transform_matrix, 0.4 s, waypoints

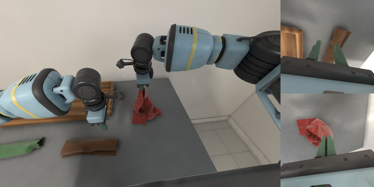R 552 -59 173, 23 1 -97, 97 -1 23, 3. L 412 108 112, 0 0 -100, -100 1 0, 36. Base. Head -7 45. Camera 167 -10 511, 71 -9 -70, -12 -99 0
right matrix: 0.006 0.972 0.234 0.552 1.000 -0.008 0.010 -0.059 0.012 0.234 -0.972 0.173; gripper: 0.003
left matrix: -0.011 -1.000 -0.003 0.412 -1.000 0.011 0.002 0.108 -0.002 0.003 -1.000 0.112; gripper: 0.036
base: 0.000 0.000 0.000
head: -0.120 0.779

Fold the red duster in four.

right matrix: 0.014 0.983 0.181 0.576 1.000 -0.016 0.008 -0.062 0.011 0.181 -0.983 0.146
left matrix: -0.009 -1.000 -0.002 0.412 -1.000 0.009 0.001 0.108 -0.001 0.002 -1.000 0.112
head: -0.118 0.779
